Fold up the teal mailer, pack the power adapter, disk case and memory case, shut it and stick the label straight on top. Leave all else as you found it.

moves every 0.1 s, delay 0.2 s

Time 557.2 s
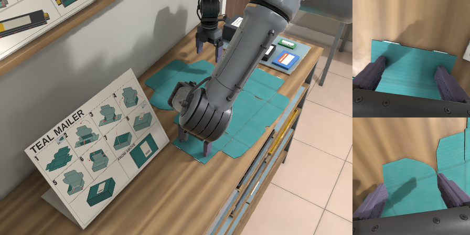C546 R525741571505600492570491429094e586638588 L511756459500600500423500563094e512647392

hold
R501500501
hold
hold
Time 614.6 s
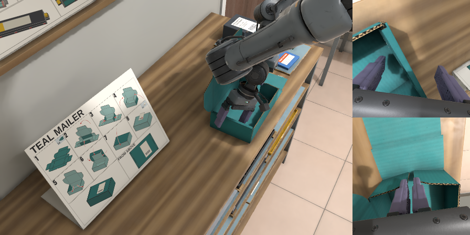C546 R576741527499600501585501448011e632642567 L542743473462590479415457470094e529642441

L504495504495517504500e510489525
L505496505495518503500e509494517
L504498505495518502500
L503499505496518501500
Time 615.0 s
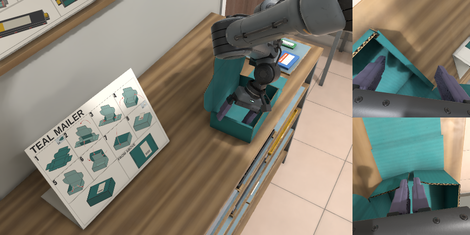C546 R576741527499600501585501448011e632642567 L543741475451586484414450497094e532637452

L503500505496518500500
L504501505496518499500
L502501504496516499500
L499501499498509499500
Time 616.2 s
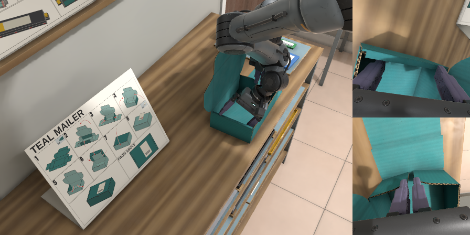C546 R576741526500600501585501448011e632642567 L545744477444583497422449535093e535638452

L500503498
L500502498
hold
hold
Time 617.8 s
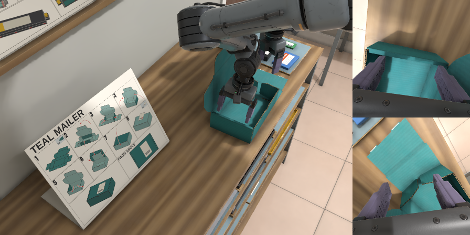C546 R584729537500600497542497409080e647636574 L544735475496600498414497551094e507620431

R510503513499518499500 L502508501
R508505512499518499500 L500507500
R508508511499519500500 L499506499
R508511512499519500500
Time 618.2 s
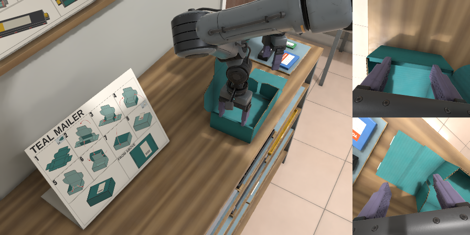C546 R588729543499600494515494401080e653634575 L544738474501600500415500553074e506621429

R509515511498519500500e509499500
R507518509498519500500
R507521509499518500500
R507521509499517500500 L499506499
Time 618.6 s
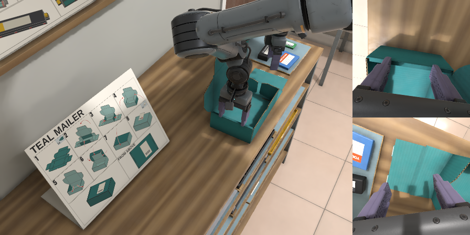C546 R592735547498600492485492401080e657634575 L544738474500600500415500553074e506621429

R505513506499511500500
hold
R500500500
R500500500
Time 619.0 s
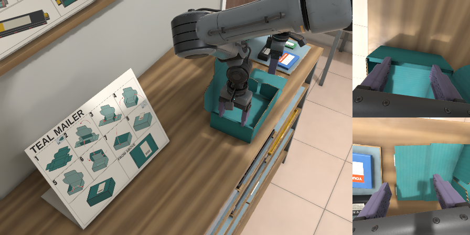C546 R594742550497600491466491407080e659635573 L544738474500600500415500553074e506621429

R500504500
R499523501501499499500
R499540502501498499500
R499534501
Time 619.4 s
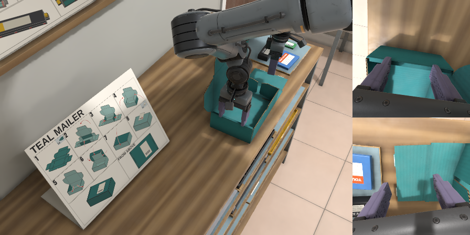C546 R594746551497600492466492406080e658638572 L544738474500600500415500553074e506621429

R500518500
R498507495
R495502490
R495502490
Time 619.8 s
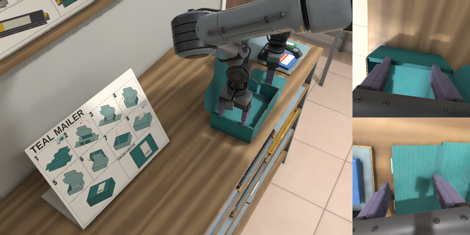C546 R593756551498600493467493406080e654642568 L544738474500600500415500553074e506621429

R496501493499500502500
R497499493498500508500
R497496493498500514500
R497495494499501518500
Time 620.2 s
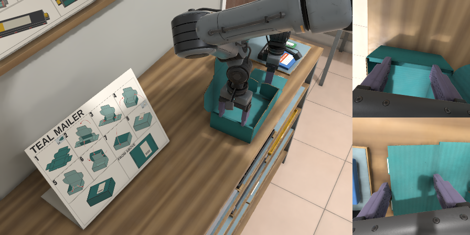C546 R592756550494600495467493406081e656642568 L544738474500600500415500553074e506621429

R497495494499502520500
R497494494499502519500
R497494494499502517500
R497494495497504514500e513494500
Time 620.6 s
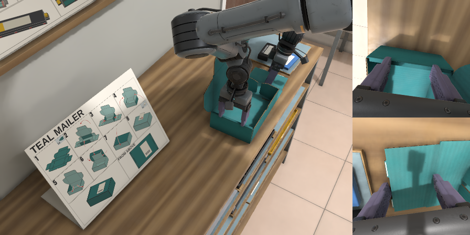C546 R592754549468595497467486407081e670638569 L544738474500600500416500554074e506621429

R497494495496505510500
R496494496495506507500
R496494496494507507500
R496492497492508507500
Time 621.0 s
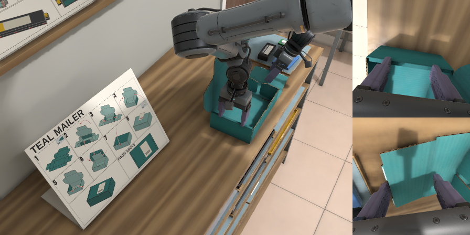C546 R591752549454589497462477410080e674635568 L544738474500600500416500554074e506621429

R496488497490509506500
R496486497488508506500
R496485496487505506500
R496483494488502505500
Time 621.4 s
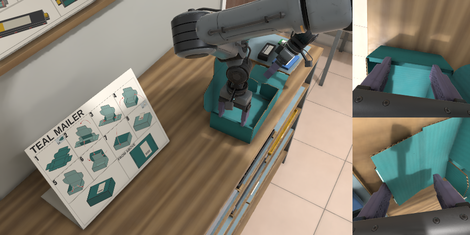C546 R590747549445583492454462420080e678633568 L544738474500600500416500554074e506621429

R495481491490499503500
R493476486491496498500
R489471481492494493500
R486473478495493488500
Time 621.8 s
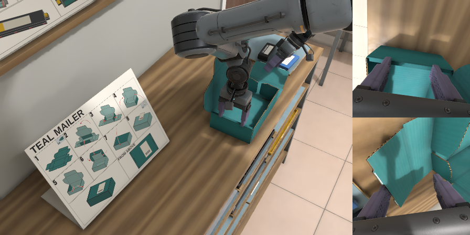C546 R588739546443580480455450426080e679629571 L544738474500600500416500554074e506621429

R486478476498493486500
R486484475501493485500
R486490474504494485500
R484494472506495485500
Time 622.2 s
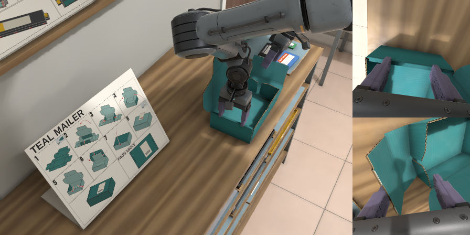C546 R583730537462589473453456423080e671629575 L544738474500600500416500554074e506621429

R483496470506496486500
R482496471508497486500e443524488
R484497472508497487500
R489497483505498492500
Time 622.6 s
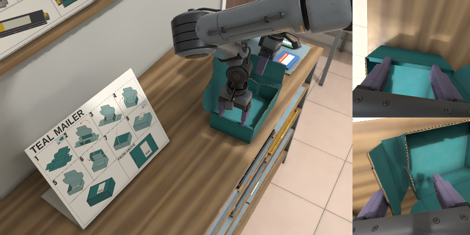C546 R576727525484597481449476417080e651639571 L544738474500600500416500553074e506621429

R499498497503500496500
R510494518503500498500
R519488532504500498500
R524484540505500497500
